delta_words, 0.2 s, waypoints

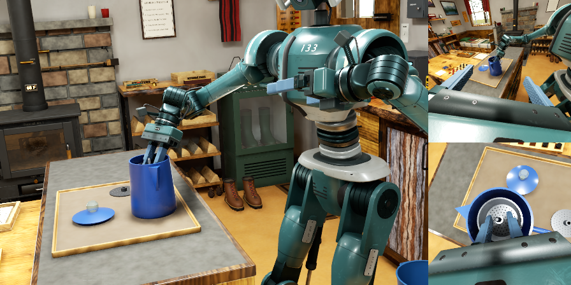R -201 393 1294, -37 84 -40, -73 0 68, 31. L 150 165 995, -66 21 72, 75 32 59, 110. Base. Camera 525, -2 25 97, 100 7 0

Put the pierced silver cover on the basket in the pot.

R left 7 up 50 away 11 tipaway 0 B500500500
